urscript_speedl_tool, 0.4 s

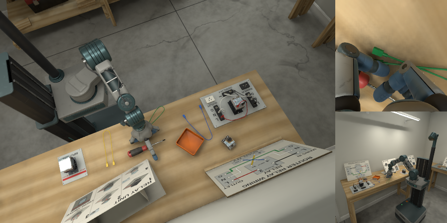R -196 1145 317, 5 99 -11, 90 0 44, 15, tips 0 -17 127, -25 0 105, 0 17 127, -126 0 136. Base. Camera 1996, -7 92 38, 100 7 0

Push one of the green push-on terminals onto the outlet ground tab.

speedl(in_tool([0.002, 0.049, -0.001, 0.00, 0.00, 0.00]), a=5)
rq_move(231)
set_thumb([0.000, 0.000, 0.000])
set_index([0.002, 0.000, -0.010])
set_middle([0.000, 0.000, 0.000])
set_ring([0.000, 0.000, 0.000])
set_base([0.000, 0.000, 0.000])
